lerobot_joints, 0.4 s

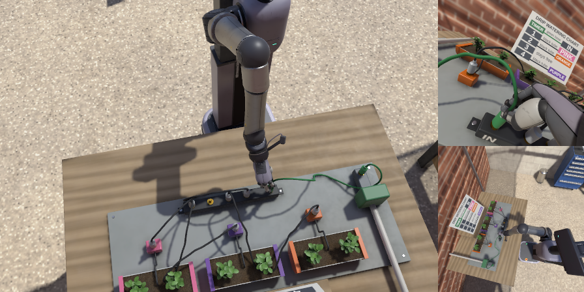R joints 126 -5 -2 110 -5 31 35, 550 -126 923, 21 29 -93, 93 -34 11, 0, tips 13 34 102, 19 40 104, 4 50 106, -9 35 50. Torso joints 832. Base. Camera 987 -450 2263, -42 13 -90, 30 95 0
{"j1.pos": 125.9, "j2.pos": -4.6, "j3.pos": -2.2, "j4.pos": 110.2, "j5.pos": -4.7, "j6.pos": 31.4, "j7.pos": 35.4, "grip.pos": 0, "thumb_x.pos": 13.3, "thumb_y.pos": 33.6, "thumb_z.pos": 102.5, "index_x.pos": 19.1, "index_y.pos": 39.7, "index_z.pos": 104.0, "middle_x.pos": 3.7, "middle_y.pos": 50.2, "middle_z.pos": 105.7, "ring_x.pos": -8.6, "ring_y.pos": 34.7, "ring_z.pos": 50.2, "t1.pos": 832.0, "forward.pos": 0.0, "left.pos": 0.0, "turn_left.pos": 0.0}

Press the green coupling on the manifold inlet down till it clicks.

{"j1.pos": 121.8, "j2.pos": -4.7, "j3.pos": -2.2, "j4.pos": 107.7, "j5.pos": -4.2, "j6.pos": 32.0, "j7.pos": 35.3, "grip.pos": 0, "thumb_x.pos": 13.0, "thumb_y.pos": 35.0, "thumb_z.pos": 102.3, "index_x.pos": 18.5, "index_y.pos": 38.0, "index_z.pos": 103.5, "middle_x.pos": 5.2, "middle_y.pos": 43.2, "middle_z.pos": 103.7, "ring_x.pos": -8.6, "ring_y.pos": 34.4, "ring_z.pos": 51.4, "t1.pos": 831.1, "forward.pos": 0.0, "left.pos": 0.0, "turn_left.pos": 0.0}
